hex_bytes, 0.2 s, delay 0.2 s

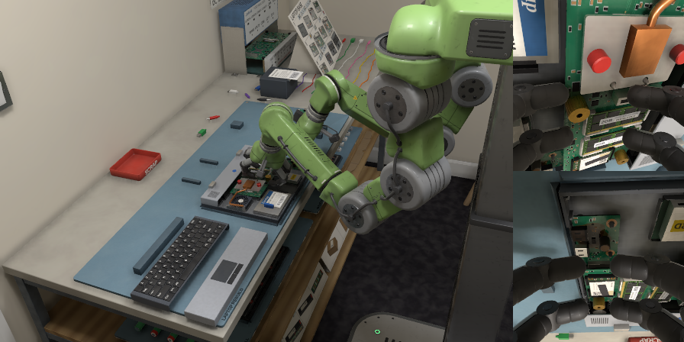R 57 818 1314, -41 89 18, -41 0 -91, 16, tips 18 -16 131, 18 16 131, -18 16 131, -18 -16 131. L -34 840 1233, -18 91 38, -92 -29 27, 40, tips 18 27 131, 18 -29 132, -18 -27 131, -18 27 130. Base. Camera 1726, -3 55 83, 100 6 0

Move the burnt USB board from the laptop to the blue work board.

7EB812857800800800DF3800800800800800800800800800800800800800800800800800800CE6800800800800800800800800800800800800800800800
